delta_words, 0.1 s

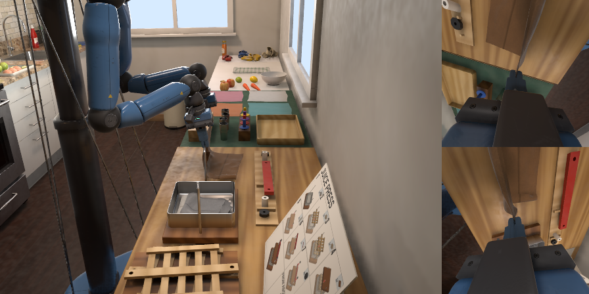R -72 559 1336, 19 98 -1, 98 -19 -3, 3. L -60 569 1586, 19 98 -1, -98 19 4, 2. Base. Camera 709, -1 40 92, 100 3 0

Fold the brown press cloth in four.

R left 17 down 16 away 1 tipleft 2 open 2 L left 16 down 17 away 1 tipleft 1 close 2 B500500500
